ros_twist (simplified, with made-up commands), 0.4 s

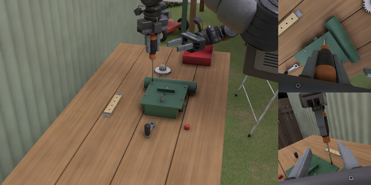R 499 -125 192, 40 92 0, 92 -40 0, 54. L 544 -23 206, -2 2 -100, -50 -87 0, 29. Base. Camera -101 1060 721, 48 -73 -49, -84 -54 -1

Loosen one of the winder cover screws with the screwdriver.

right_twist: {linear: {x: 0.000, y: 0.000, z: 0.000}, angular: {x: 0.00, y: 0.00, z: 0.00}}
right_gripper: {position: 0.054}
left_twist: {linear: {x: 0.001, y: 0.002, z: 0.001}, angular: {x: 0.01, y: 0.00, z: -2.09}}
left_gripper: {position: 0.000}
cmd_vel: {linear: {x: 0.000, y: 0.000}, angular: {z: 0.000}}
